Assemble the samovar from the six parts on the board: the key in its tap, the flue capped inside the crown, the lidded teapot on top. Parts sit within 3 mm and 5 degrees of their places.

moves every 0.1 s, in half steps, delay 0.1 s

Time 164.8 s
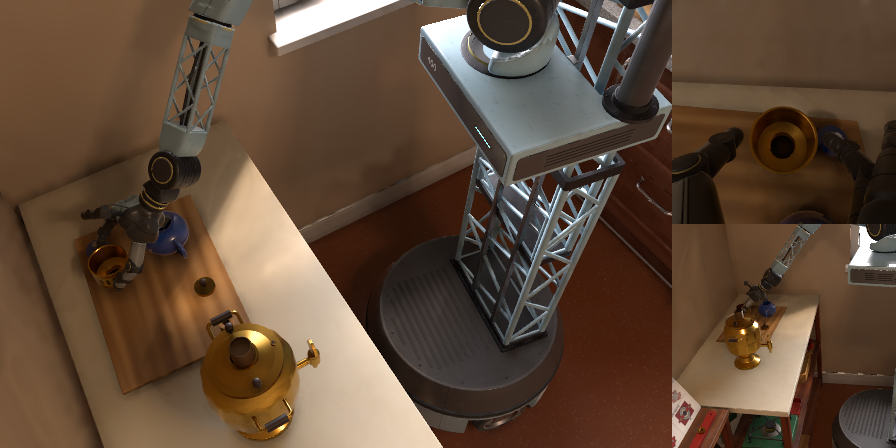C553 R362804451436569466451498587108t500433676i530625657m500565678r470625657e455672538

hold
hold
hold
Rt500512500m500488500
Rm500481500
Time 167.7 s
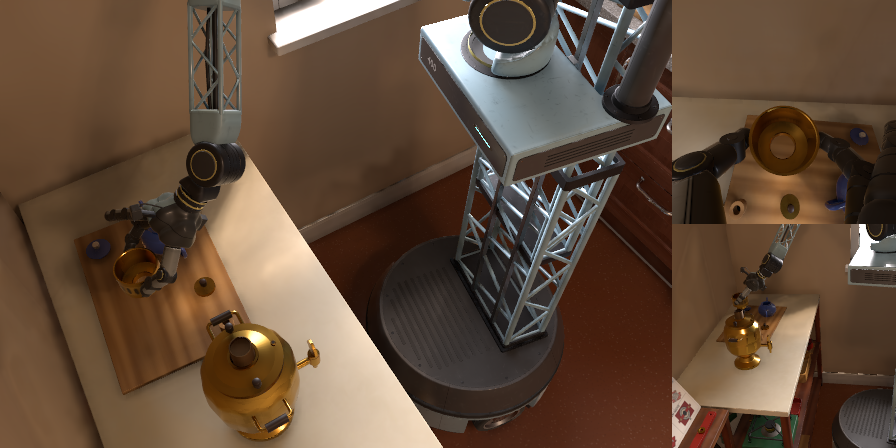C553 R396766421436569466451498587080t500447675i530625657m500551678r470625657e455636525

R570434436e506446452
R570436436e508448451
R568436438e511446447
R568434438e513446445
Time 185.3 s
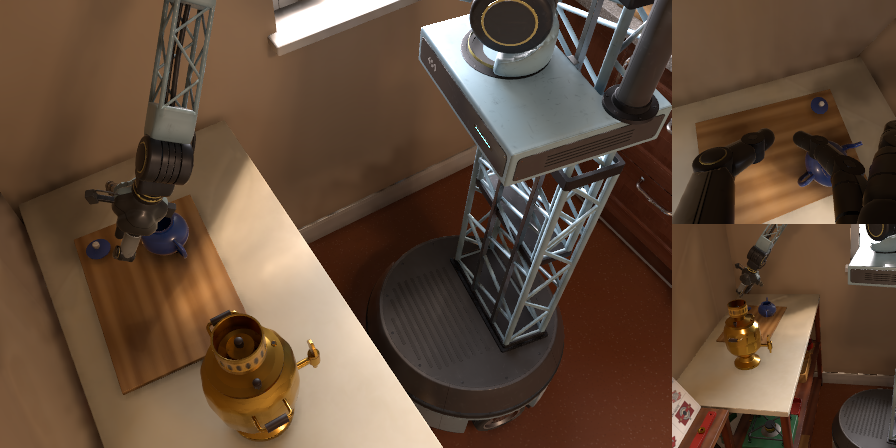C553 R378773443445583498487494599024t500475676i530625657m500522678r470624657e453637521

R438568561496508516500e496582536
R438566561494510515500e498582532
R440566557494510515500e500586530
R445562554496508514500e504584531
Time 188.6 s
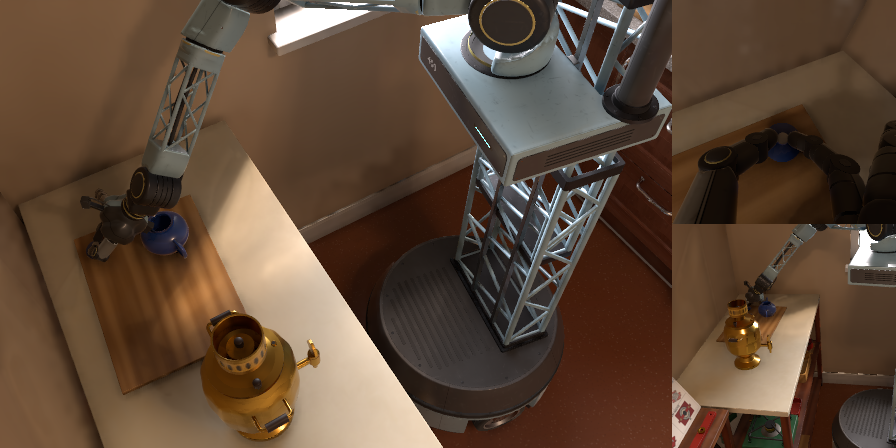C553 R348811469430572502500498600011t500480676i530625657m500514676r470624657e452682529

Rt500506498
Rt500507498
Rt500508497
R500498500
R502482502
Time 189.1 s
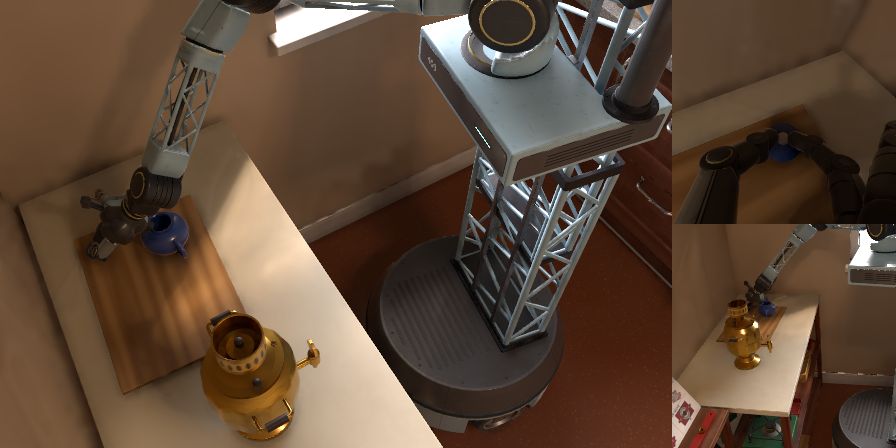C553 R348811469430572501500498600010t500481676i530625657m500515676r470624657e452682529

R506462503
R522438503e508450531
R544426503e513436542
R562420508
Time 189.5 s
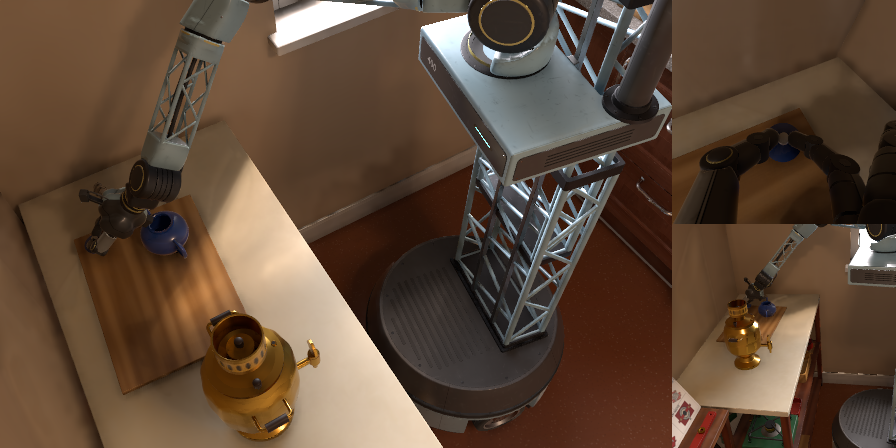C553 R350804469430572502500498600010t500481676i530625657m500515676r470624657e453676532

R573422509
R580440508
R578460508
R562480508
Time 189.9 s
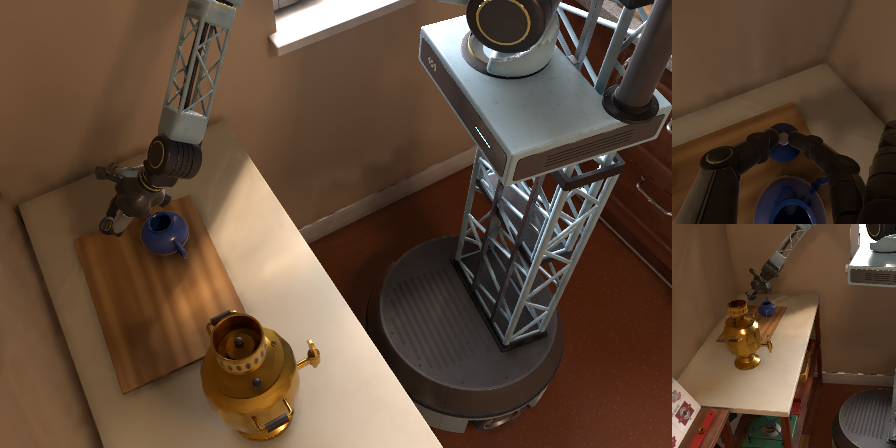C553 R365789471430572501500498600010t500482676i530625657m500515676r470624657e457661542

R544492505
R522500501e506502513
hold
hold
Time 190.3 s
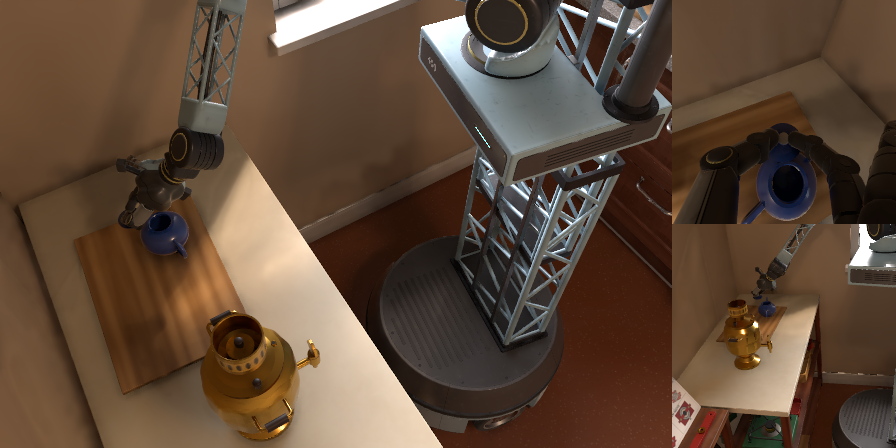C553 R375786472430572501500498600010t500482676i530625657m500515676r470624657e459658547

hold
R518502504
R535504508
R549504512500500498500
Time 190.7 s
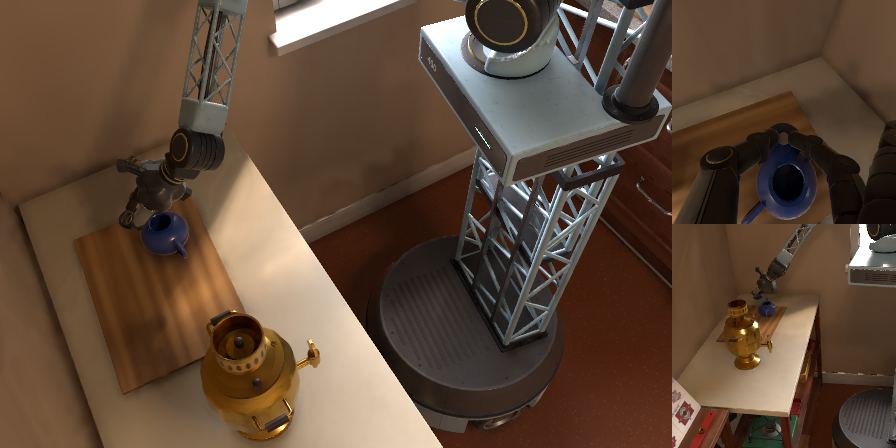C553 R376787472431572502500498600010t500482676i530625657m500515676r470624657e460658547

R553506511
R545510508
R533516506
R518520504
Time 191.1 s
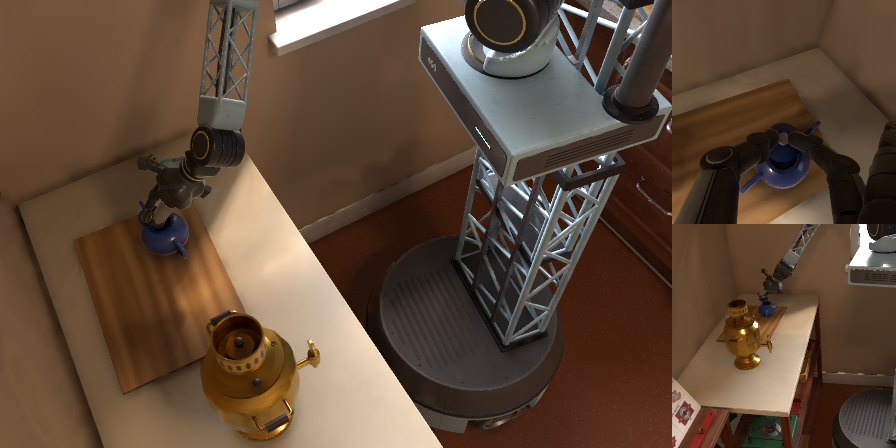C553 R386788474431572502500498600010t500482676i530625657m500515676r470624657e462658551

R508522501
R504520500
R502518500
R500510500
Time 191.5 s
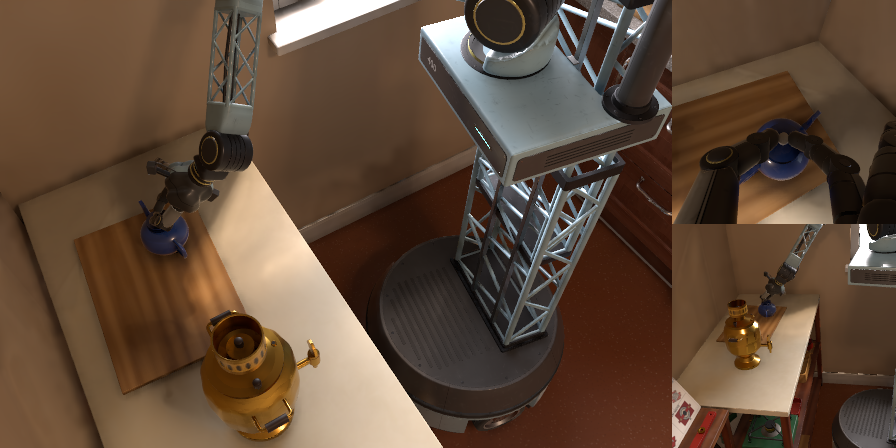C553 R388792475431573502500498600010t500482676i530625657m500515676r470624657e462661552

hold
R500500500
hold
Rt500492500m500504499
Rt500489502
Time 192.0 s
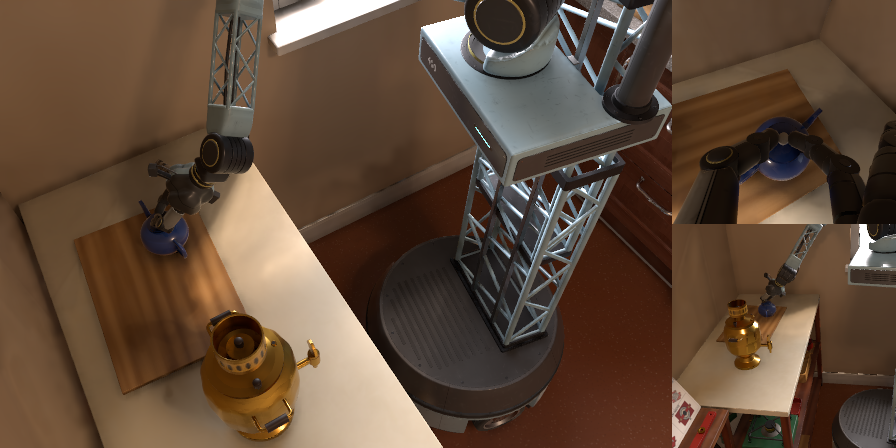C553 R388794475431573502500498600010t500482676i530625657m500515677r470624657e462663552

Rt500486503m500509503
Rt500486503m500509503
Rt500485502m500509503
Rt500485501m500510502
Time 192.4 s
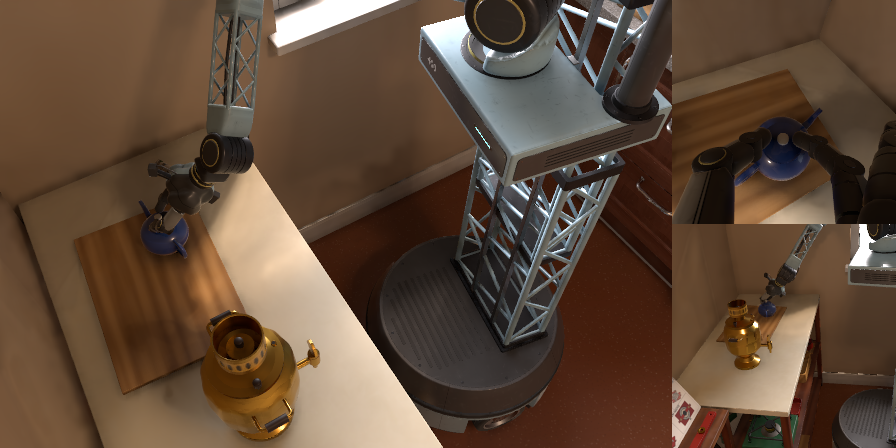C553 R388794475431573502500498600031t500469679i530625657m500523678r470624657e462663552

Rt500485501m500510502
Rt500485500m500510501
Rt500485500m500510502
Rt500485499m500510501
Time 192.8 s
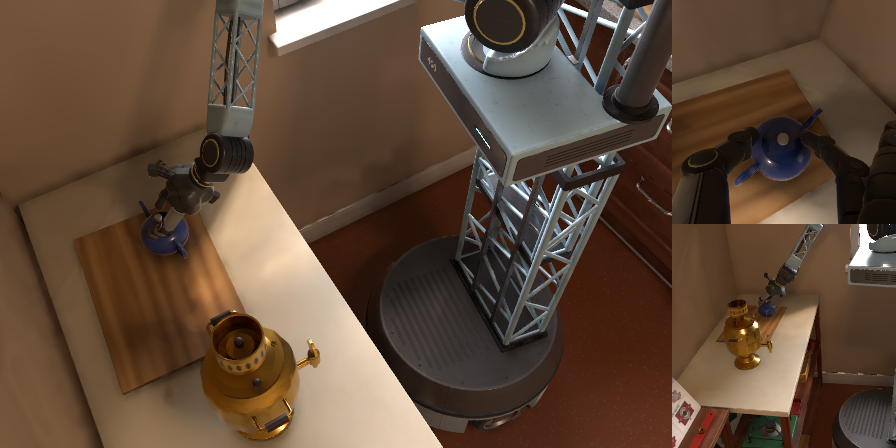C553 R388794475431573502500498600060t500452680i530625657m500535680r470624657e462663552

Rt500485499m500510501
Rt500485498m500510501
Rt500485497m500510500
Rt500505498m500505496
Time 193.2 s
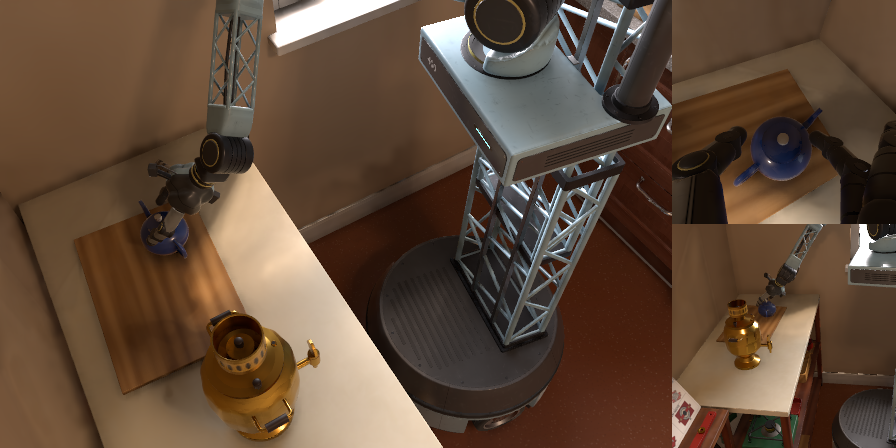C553 R388794475431573502500498600089t500434679i530625657m500547682r470624657e462663552

R502490498500502500500t500513498m500505496e502498502
R506480499500504500500t500510498m500507497e503492504
R516484498500506500500t500500499m500510499
R527494497500506502500t500493499m500511499
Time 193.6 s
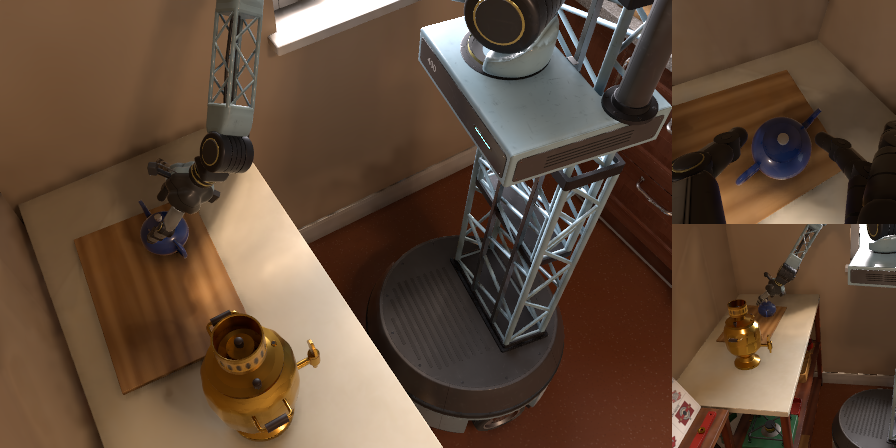C553 R389792475431573503502498600091t500440676i530625657m500554679r470624657e462662553

R527504497500504502500t500489500m500511500
R520508499t500488500m500512500
R510506499500502500500t500487500m500512500
Rt500490500
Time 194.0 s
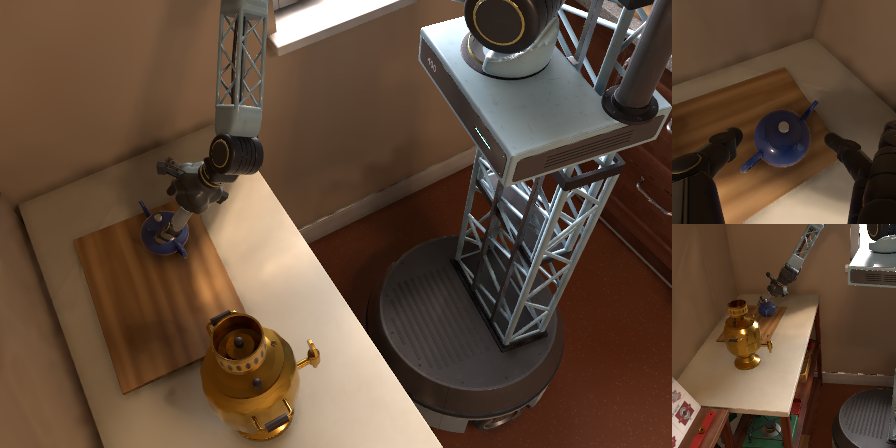C553 R394792475431572504505498600115t500430676i530625657m500568678r470624657e463663553

R500500498
Rt500498500
hold
hold
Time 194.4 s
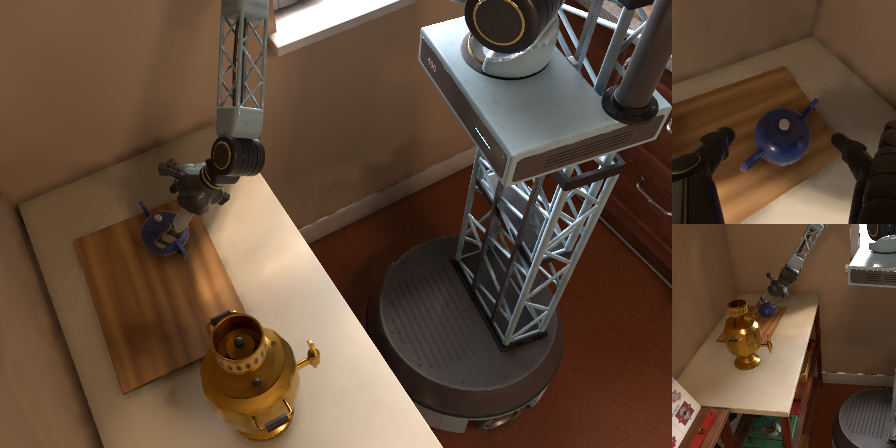C553 R394792475431572505505498600132t500421676i530625657m500576678r470624657e462664553

R494514501
R488530500
R482544500
R480550499
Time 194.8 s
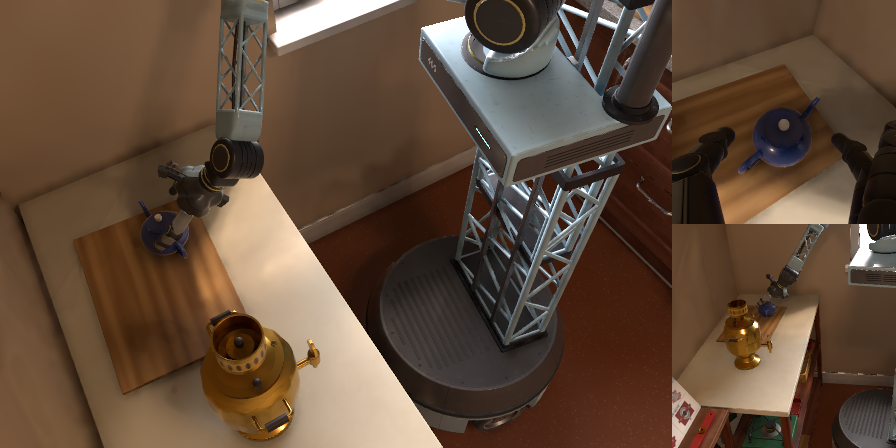C553 R393795475431572505505498600132t500421676i530625657m500576678r470624657e462666552

R484548500
R488540500
R492532501e500530498
R496524500e502528500
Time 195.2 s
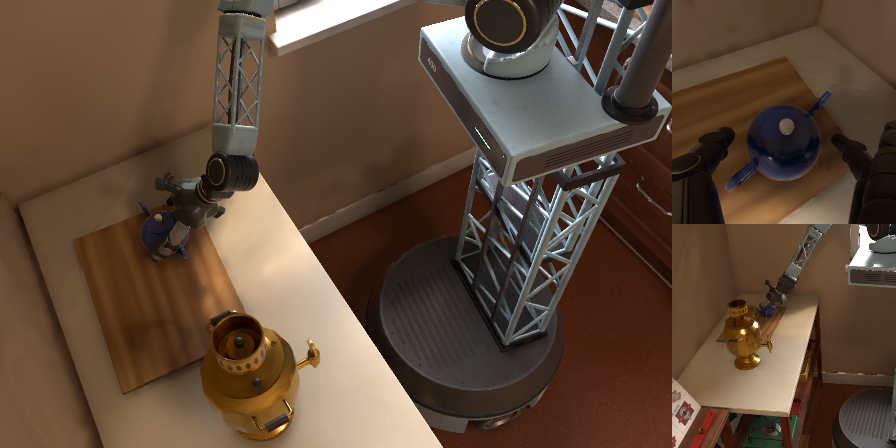C553 R389805475431572505505498600132t500421676i530625657m500576678r470624657e460674550

R498514500
hold
hold
hold
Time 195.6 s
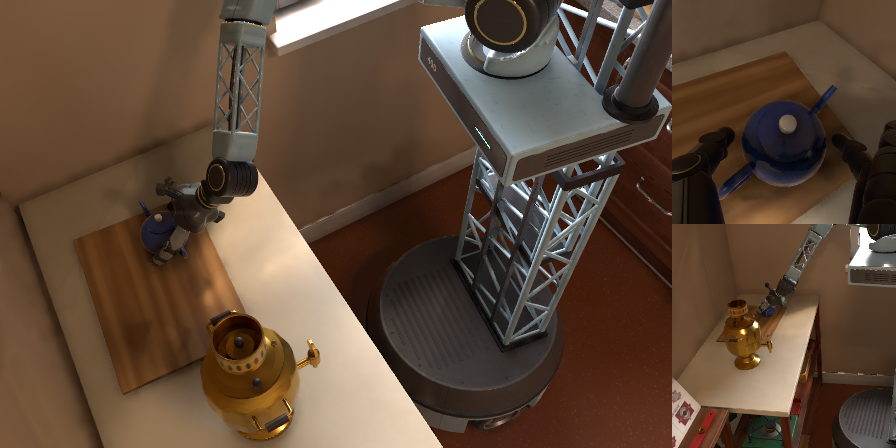C553 R389809475431572505505498600132t500421676i530625657m500576678r470624657e461678549

Rt500509500m500491500
Rt500510501m500481503
Rt500510500m500481502
Rt500509500m500481501
Rt500508499m500481500
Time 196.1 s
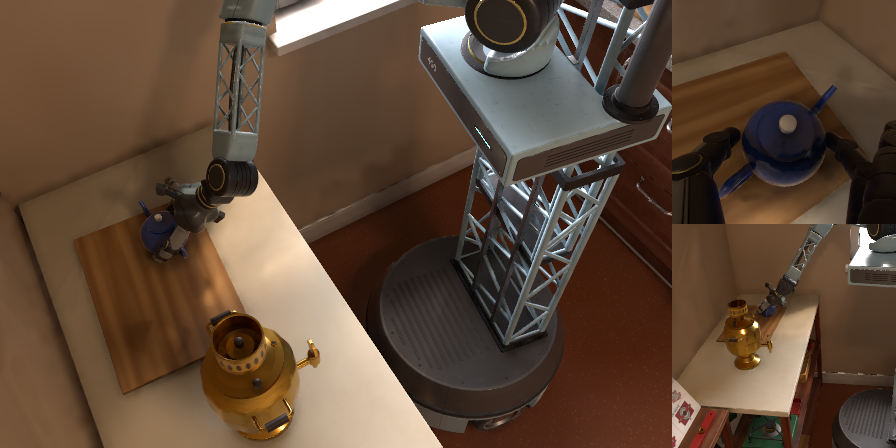C553 R389809475431572505505498600109t500430677i530625657m500562680r470624657e461678550

Rt500508499m500481500
Rt500510499m500481499
Rt500514499
Rt500519499
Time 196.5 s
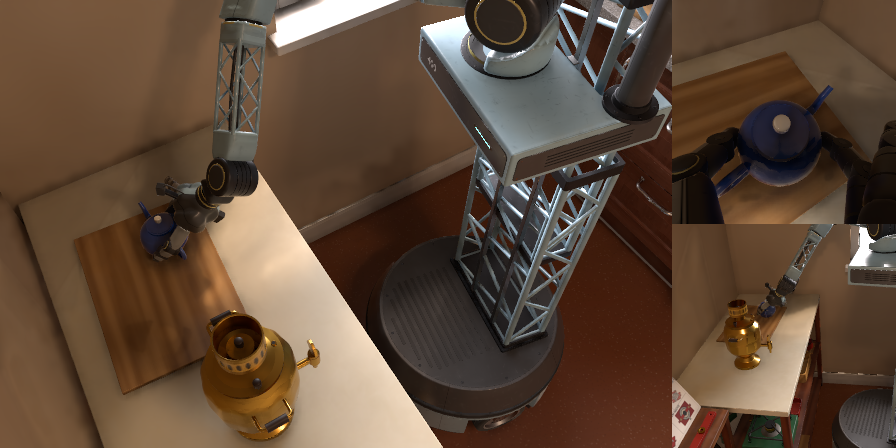C553 R389809475431572505505498600102t500431675i530625657m500556680r470624657e461678550

Rt500524499
Rt500528500
hold
R500496500
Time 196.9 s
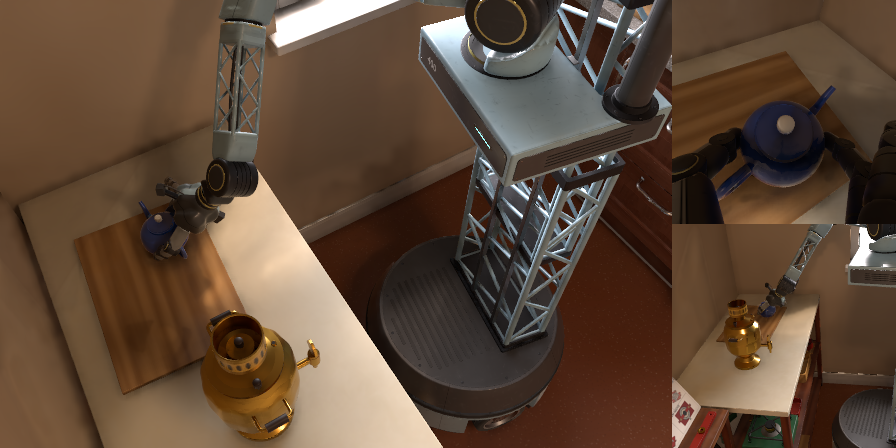C553 R389809474431572505505498600101t500436675i530625657m500561680r470624657e461678549

R500482500
R504462497
R520442484500502500500
R540432471500504500500
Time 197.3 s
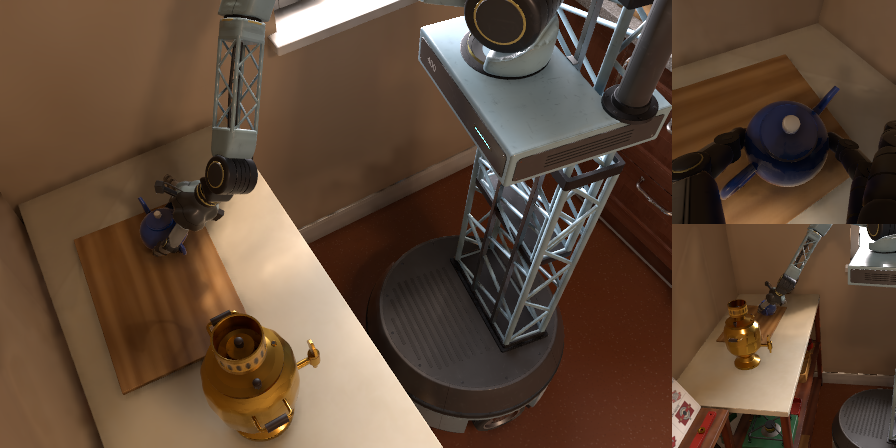C553 R389805474431572505505498600101t500441676i530625657m500565679r470624657e461674550

R558428457500504500500
R567430448500506500500
R569430446502506500500e489470476
R569432444502506500500e487472474
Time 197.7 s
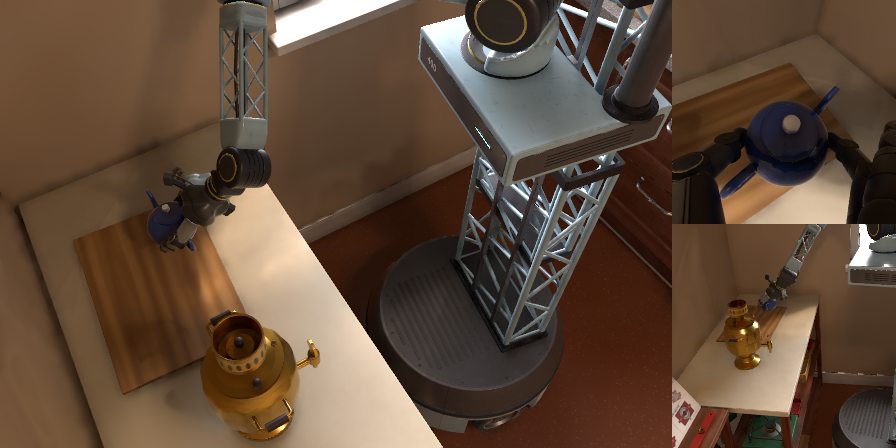C553 R400791466431572507508499600101t500441676i530625657m500565679r470624657e459665548

R571432446e487470472
R571432446500504500500e486474464
R569432446500506500500e485474462
R569430446502506500500e482474451
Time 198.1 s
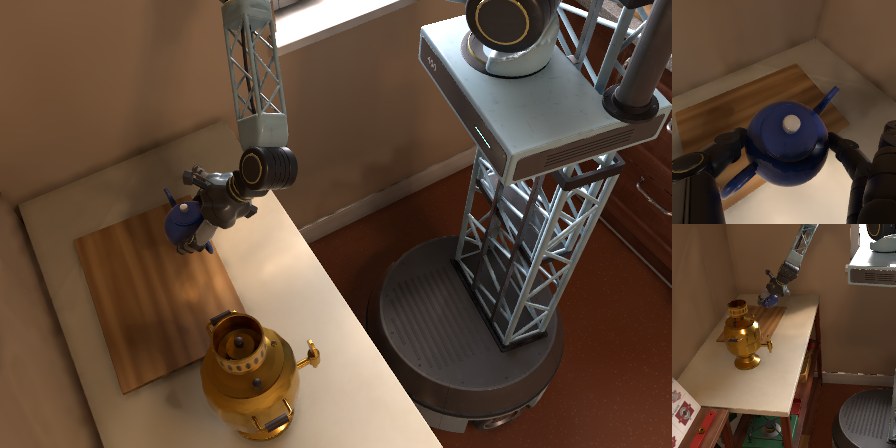C553 R415776455431572509512499599101t500441676i530625657m500565679r470624657e457659542

R571430444502506500500e480476447
R569432444e482480449
R569432446500504500500
R569432444500506498500
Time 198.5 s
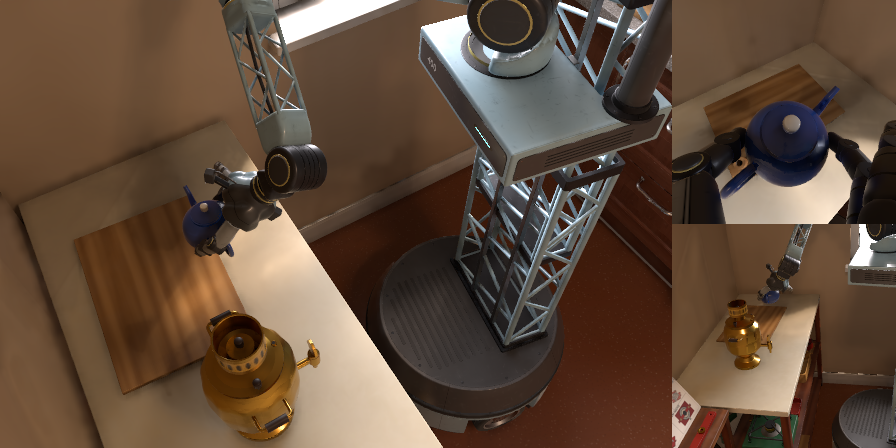C553 R430762444431572512515498599101t500441676i530625657m500565679r470624657e454654533

R570434440502506500500
R568436438502506500500e480488419
R567438434502506500500e482466403
R563440431502506500500e488444386
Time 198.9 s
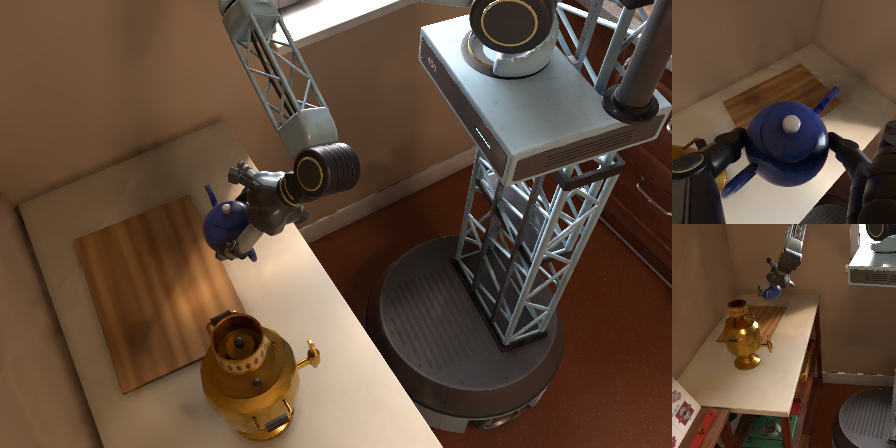C553 R444748432432572514519498598101t500441676i530625657m500565679r470624657e450650518

R562444423502506500500e498428371
R563450419e506432372
R559452417500506500500e509448376
R555454414500506498500e522442376
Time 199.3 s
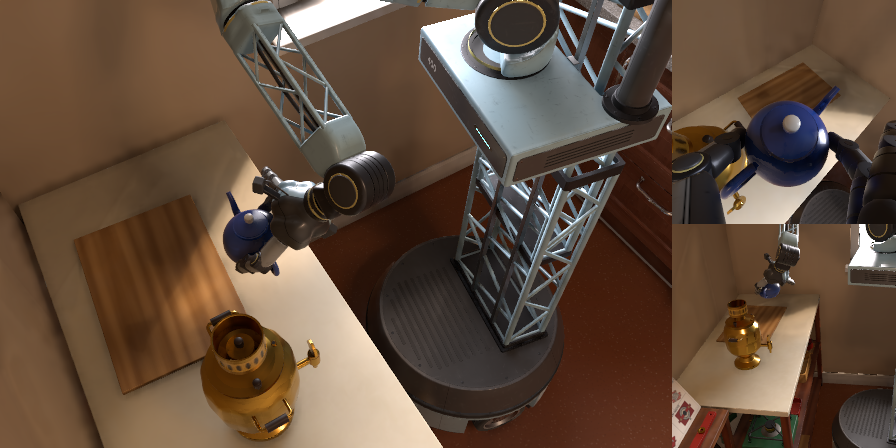C553 R458737416432572517522498597101t500441676i530625657m500565679r470624657e449637493

R554460410500506498500e525454380
R552462408502504500500e533452381
R545468413502504500500e544438387
R536474422500504500500e553430400
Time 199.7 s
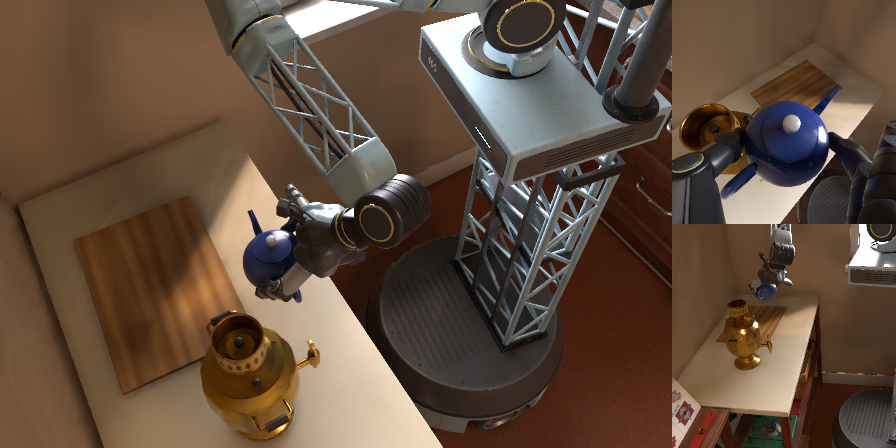C553 R469728398433572520526498596101t500441676i530625657m500565679r470624657e454627468

R528482441e541452431
R519488462
R506492483
hold
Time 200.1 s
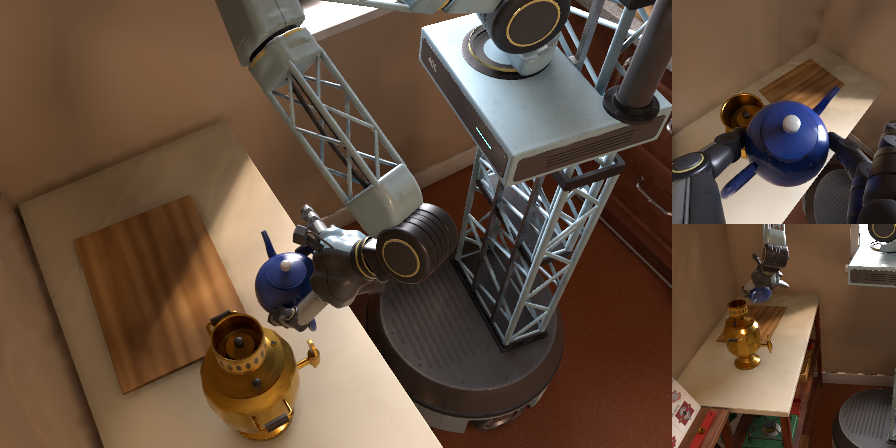C553 R476724384434572521528498596101t500441676i530625657m500565679r470624657e463617451

hold
hold
R487500492
R472500480
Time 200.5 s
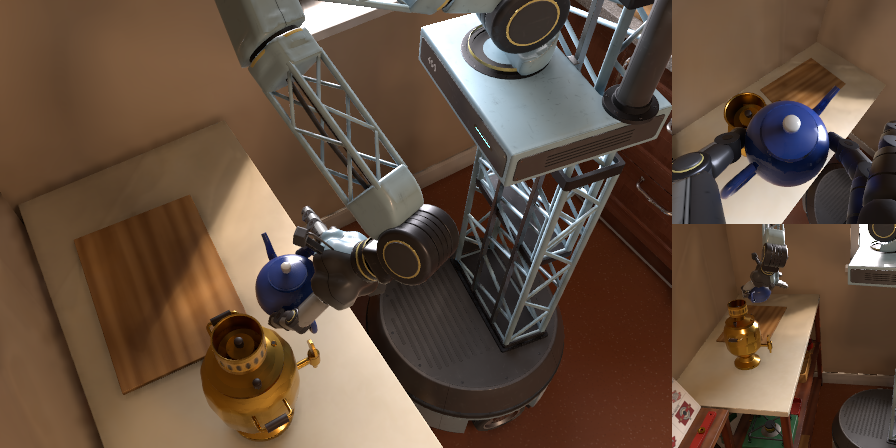C553 R475724384434572521528498596101t500441676i530625657m500565679r470624657e463617451

R457502470
R452502466
R448502465e494514499
R446500465500498500500e494514499
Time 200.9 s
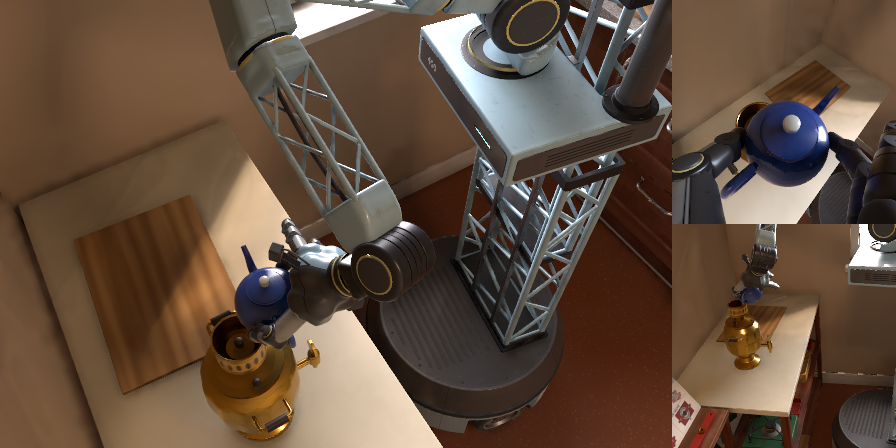C553 R466725377434572521528498596101t500441676i530625657m500565679r470624657e462618451

R448502467e496510498
R454502468e497512496
R467508476
R478512485500498502500
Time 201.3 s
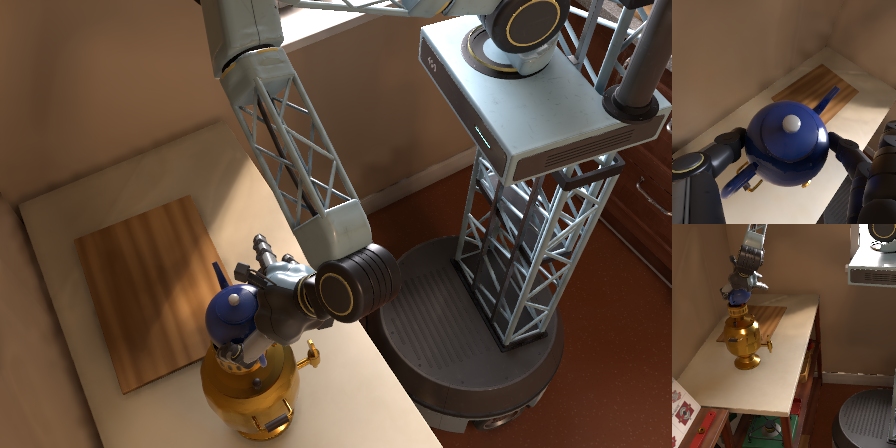C553 R456725370434572521528497596101t500441676i530625657m500565679r470624657e461622450

R489516495
R498518498
R500518500
R500516500
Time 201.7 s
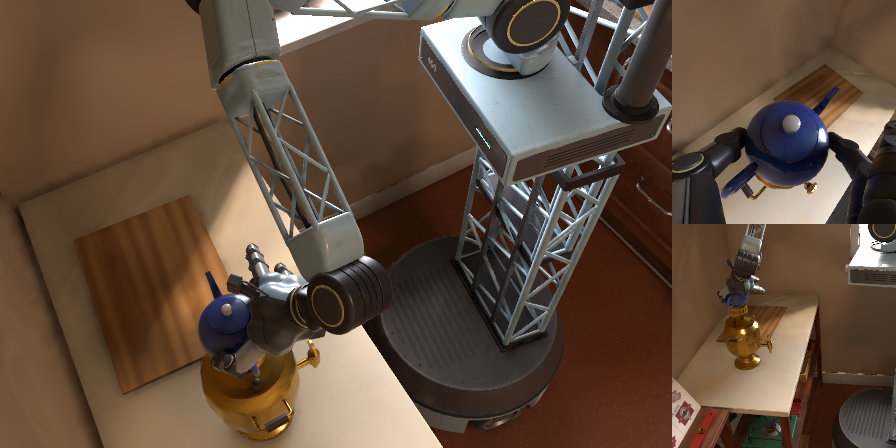C553 R453730369434572521527497596101t500441676i530625657m500565679r470624657e461624448

R502510502
hold
hold
hold
Rt500488500m500509500
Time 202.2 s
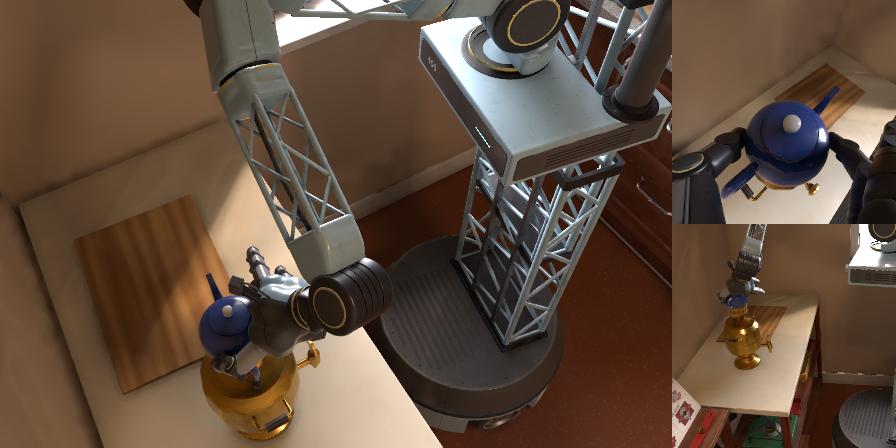C553 R453731369433571520527498596101t500441676i530625657m500565679r470624657e460625448

Rt500485499m500511499
Rt500483498m500513498
R500504500t500487499m500510498
Rt500493500m500503499
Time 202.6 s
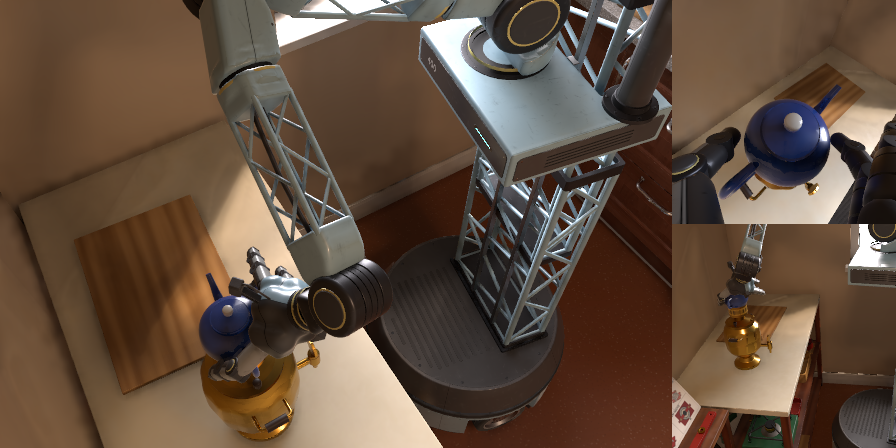C553 R453731369433572521527498596126t500427675i530625657m500577678r470624657e460626448

R500500500t500495501m500499500
Rt500498501
hold
Rm500499500
hold
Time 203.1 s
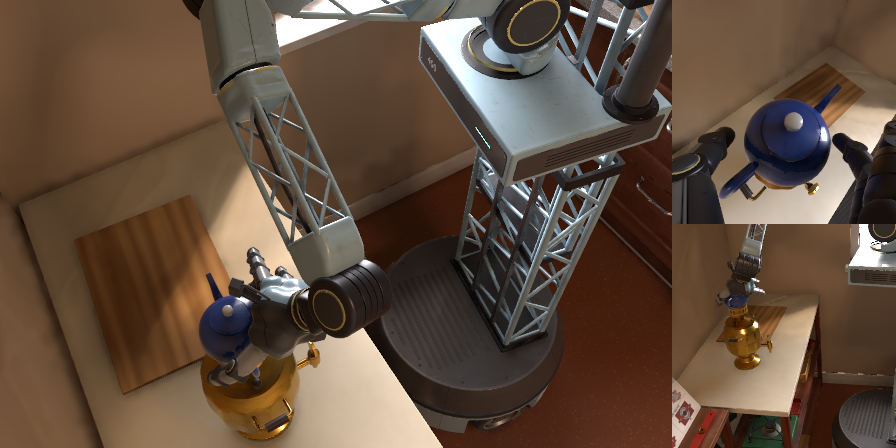C553 R453732369433572521527497596132t500421676i530625657m500577678r470624657e460626448

hold
R500484502t500496500m500503500
R502468502t500493500m500507500
R515450508t500491500m500510500
R528440516t500493501m500510500e507462523
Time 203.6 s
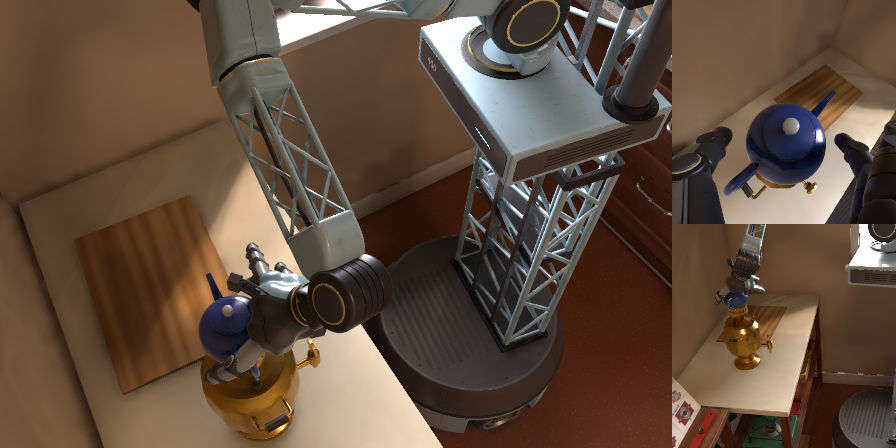C553 R454727369433572521527497596143t500416676i530625657m500582678r470624657e461624449

R547436524t500495501
R561438532t500495500
R568440535
R566440536
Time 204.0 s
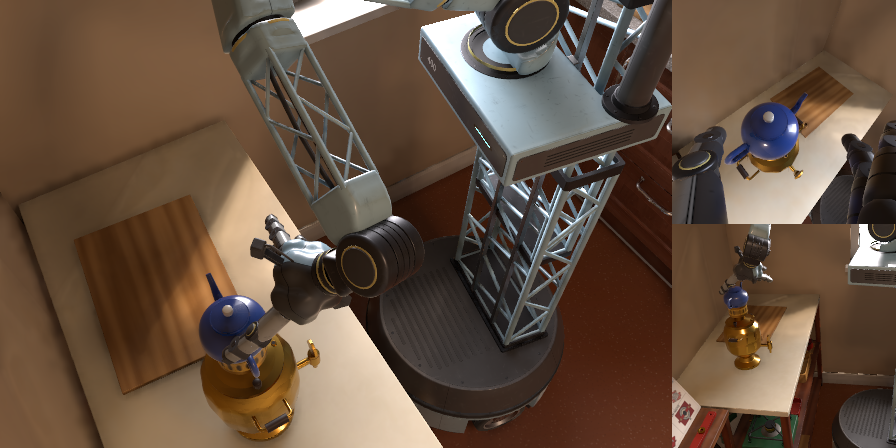C553 R465714375433572520527498596152t500408676i530625657m500591678r470624657e464614453

R558446534e539430511
R549454526e544430505
R538466519e532452504
R525478511
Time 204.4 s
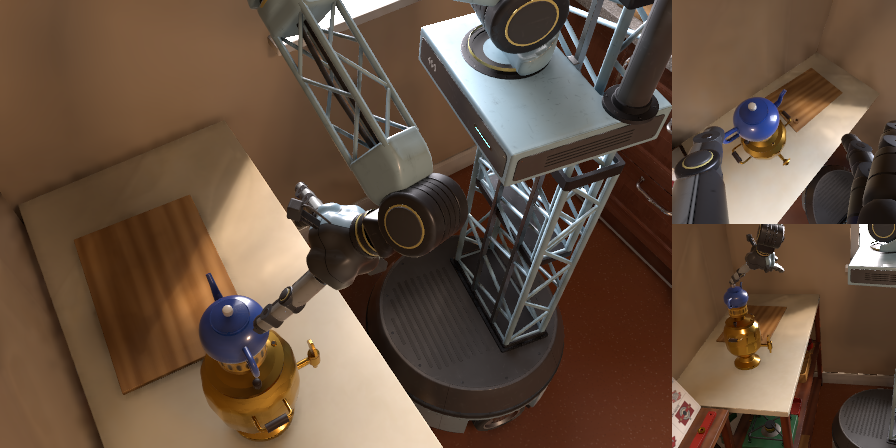C553 R476703381433571520527498596152t500407676i530625657m500590678r470624657e471601456

R509492507
R504496502
hold
hold
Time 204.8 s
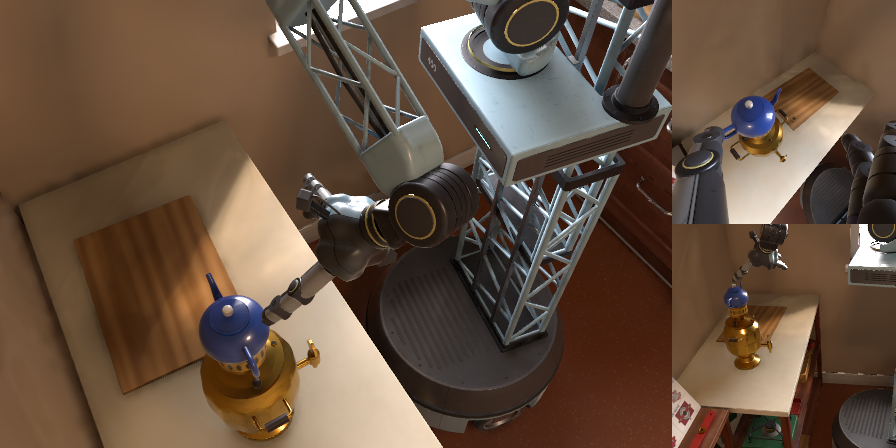C553 R479701382433572521527498596152t500407676i530625657m500590678r470624657e473597456

hold
hold
hold
hold
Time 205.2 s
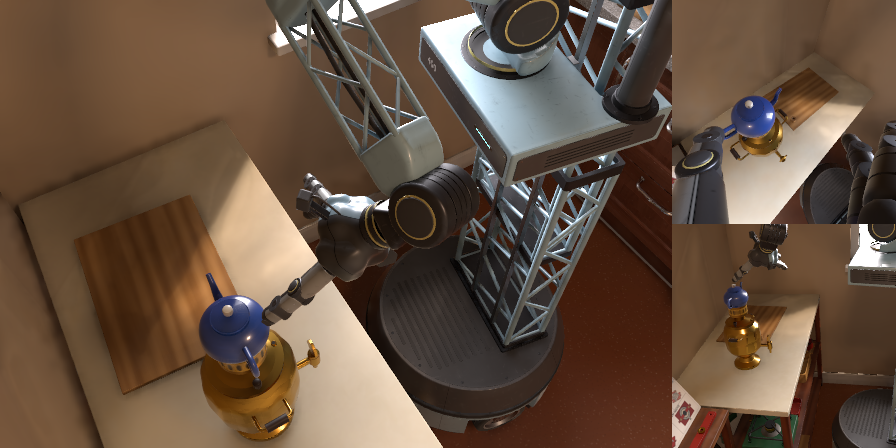C553 R479701382433572521527497596152t500407676i530625657m500590678r470624657e473597456

hold
hold
R500500500
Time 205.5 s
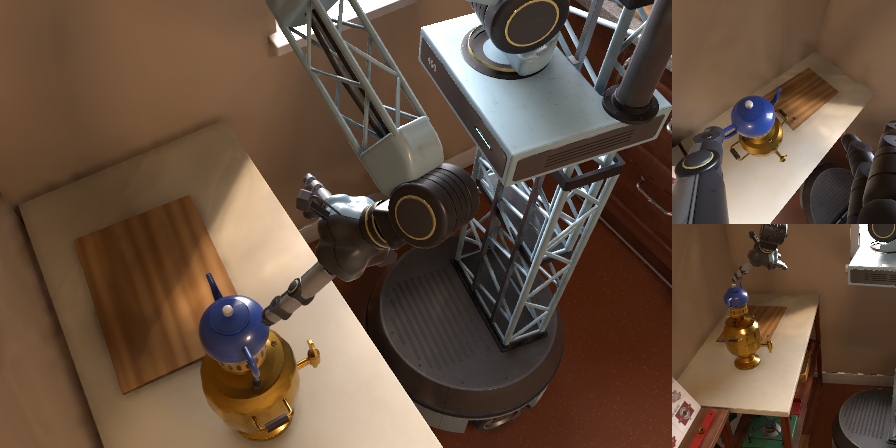C553 R479701382433572521527497596152t500407676i530625657m500590678r470624657e473597456

done
